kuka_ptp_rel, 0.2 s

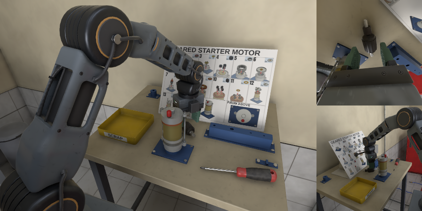R joints 21 29 95 0 56 117, 509 -173 61, 0 0 -100, 67 -74 0, 54. Torso joints 408. Base. Camera -63 -289 471, 80 32 -51, 34 -94 -6

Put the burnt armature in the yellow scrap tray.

PTP_REL {A1 -0.11, A2 0.12, A3 -0.13, A4 -0.32, A5 0.16, A6 0.09}
